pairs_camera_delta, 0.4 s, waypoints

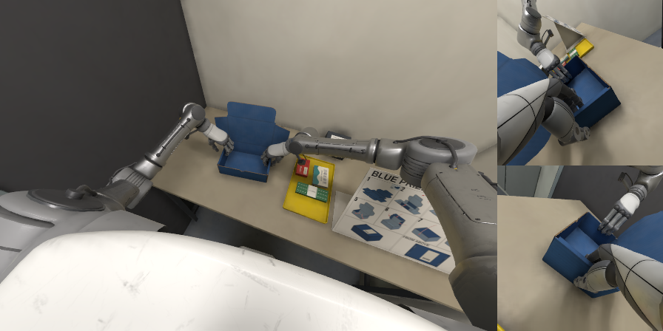R 119 -6 823, 1 50 86, -98 -16 11, 5, tips 19 55 133, 25 76 135, 7 76 134, -10 75 130. L -133 -71 817, 1 49 87, -96 -23 14, 35, tips 15 -26 134, 25 -78 136, 6 -77 135, -11 -77 131. Base. Head 16 57. Camera 1498, 0 -55 -84

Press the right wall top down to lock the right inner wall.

R: position x=+0 y=+0 z=+0 rotation rx=+0.0 ry=+0.0 rz=+0.0 grip=-5 thumb thumb_x=-8 thumb_y=+15 thumb_z=-6 index index_x=-1 index_y=-7 index_z=-2 middle middle_x=+0 middle_y=-5 middle_z=-1 ring ring_x=+0 ring_y=-2 ring_z=-1 | L: position x=+12 y=-7 z=-42 rotation rx=+0.8 ry=-3.6 rz=-8.0 grip=+1 thumb thumb_x=+0 thumb_y=+0 thumb_z=+0 index index_x=+0 index_y=+2 index_z=+0 middle middle_x=+0 middle_y=+0 middle_z=+0 ring ring_x=+0 ring_y=+0 ring_z=+0 | base forward=+0 left=+0 turn_left=+0.0
